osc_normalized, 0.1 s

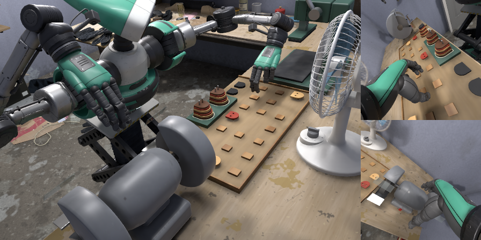R 421 -347 290, -1 0 -100, 100 0 -1, 96, tips 15 -12 123, 21 106 124, 4 106 125, -13 107 122, -28 104 102. L 489 255 80, -1 -2 -100, 0 100 -2, 62, tips 15 -8 124, 24 -85 126, 6 -85 126, -10 -39 65, -22 -39 59. Base. Camera 919 -663 637, -56 61 -57, 78 62 -11

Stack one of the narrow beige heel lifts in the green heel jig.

[0.000, 0.000, 0.000, 0.000, 0.000, 0.000, -1.00, 0.000, 0.000, 0.000, 0.000, 0.000, 0.000, 0.000, 0.000, 0.000, 0.000, 0.000, 0.000, 0.000, 0.000, 0.000, 0.108, 0.085, -0.025, 0.000, 0.000, 0.000, -0.30, 0.000, 0.000, 0.000, 0.000, 0.000, 0.000, 0.000, 0.000, 0.000, 0.000, 0.000, 0.000, 0.000, 0.000, 0.000, 0.000, 0.000, 0.000]
